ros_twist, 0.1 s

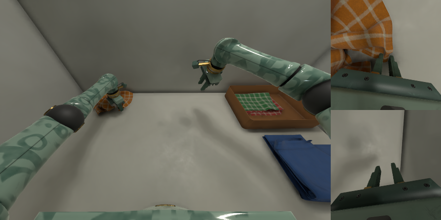R 634 -195 202, 32 11 -94, 92 20 34, 30. L 641 296 13, 3 1 -100, -70 -71 -3, 17. Base. Head 0 49. Camera 150 -1 553, 66 0 -75, 0 -100 0

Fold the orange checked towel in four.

right_twist: {linear: {x: 0.000, y: 0.000, z: 0.000}, angular: {x: 0.00, y: 0.00, z: 0.00}}
right_gripper: {position: 0.030}
left_twist: {linear: {x: 0.006, y: 0.011, z: 0.000}, angular: {x: 0.00, y: 0.00, z: 0.00}}
left_gripper: {position: 0.012}
cmd_vel: {linear: {x: 0.000, y: 0.000}, angular: {z: 0.00}}
head: {pan: 0.00, tilt: 0.00}
